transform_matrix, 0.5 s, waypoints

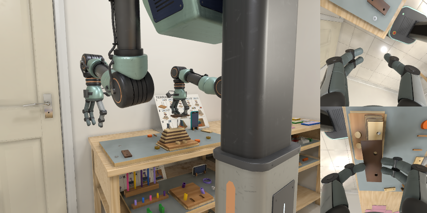R 448 -264 170, -2 0 -100, 100 -8 -2, 32, tips 0 -26 130, 12 23 130, -12 23 130. L 436 199 191, 0 0 -100, -96 -27 0, 48, tips 0 33 146, 12 -32 146, -12 -32 146. Base. Camera -319 422 326, 81 -58 -10, -59 -81 -2
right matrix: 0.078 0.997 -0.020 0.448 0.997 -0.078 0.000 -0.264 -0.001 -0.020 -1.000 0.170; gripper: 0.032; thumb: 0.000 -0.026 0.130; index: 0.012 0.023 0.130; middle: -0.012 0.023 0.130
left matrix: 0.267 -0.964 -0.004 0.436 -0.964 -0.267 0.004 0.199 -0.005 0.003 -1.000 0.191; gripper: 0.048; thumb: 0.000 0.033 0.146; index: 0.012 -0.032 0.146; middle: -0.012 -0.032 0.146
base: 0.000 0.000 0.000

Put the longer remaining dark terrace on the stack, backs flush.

right matrix: 0.142 0.989 -0.030 0.460 0.990 -0.143 -0.001 -0.228 -0.005 -0.030 -1.000 0.157; gripper: 0.017; thumb: 0.000 -0.010 0.120; index: 0.012 0.012 0.126; middle: -0.012 0.012 0.126
left matrix: 0.267 -0.964 -0.005 0.436 -0.964 -0.267 0.003 0.199 -0.004 0.004 -1.000 0.191; gripper: 0.049; thumb: 0.000 0.033 0.145
